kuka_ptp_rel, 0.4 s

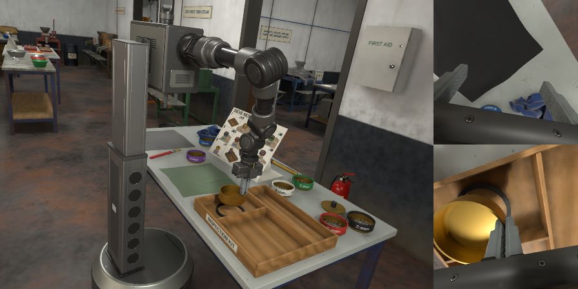R joints 59 97 -125 119 -26 -22 17, 135 -547 92, 0 0 -100, 98 -18 0, 3. L joints 94 64 -123 136 -67 -19 97, 320 379 203, 0 0 -100, 87 50 -1, 110. Torso joints 897. Base. Camera -649 -1288 654, 60 72 -34, 79 -60 12

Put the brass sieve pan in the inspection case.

R: PTP_REL {A1 -0.15, A2 -0.37, A3 -0.14, A4 -0.35, A5 0.31, A6 0.11, A7 0.05}
R: GRIP(0.2)
L: PTP_REL {A1 0.00, A2 -0.18, A3 0.03, A4 -0.15, A5 0.00, A6 0.12, A7 0.05}
